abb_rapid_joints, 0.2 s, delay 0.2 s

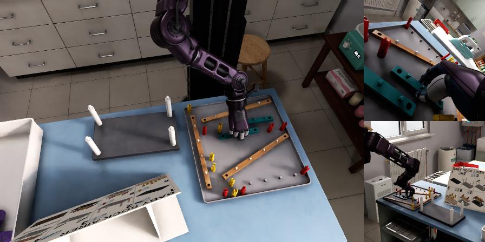R joints 54 22 -113 81 8 -54 106, 471 -54 18, 2 0 -100, 100 0 2, 15, tips 12 22 105, 20 49 106, 6 50 106, -8 34 55, -18 33 50. Torso joints 896. Base. Camera 879 -307 809, -53 7 -84, 17 99 -3
MoveAbsJ [53.9,22.3,-112.6,80.6,7.8,-54.3,106.2], vmax, fine, tool0;
g_MoveTo 14.8;
Set_thumb [12.3,22.4,104.9];
Set_index [19.9,49.4,105.6];
Set_middle [5.6,50.2,105.5];
Set_ring [-8.4,33.6,55.2];
Set_little [-18.3,32.9,49.7];
Set_torso [895.9];
Set_base [0.0,0.0,0.0];

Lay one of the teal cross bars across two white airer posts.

MoveAbsJ [57.2,24.0,-113.6,86.2,9.9,-57.2,106.1], vmax, fine, tool0;
g_MoveTo 0.0;
Set_thumb [13.3,32.1,103.0];
Set_index [19.1,44.0,104.5];
Set_middle [5.5,48.2,104.6];
Set_ring [-8.4,33.6,51.8];
Set_little [-17.8,32.9,46.3];
Set_base [-0.1,0.0,0.0];
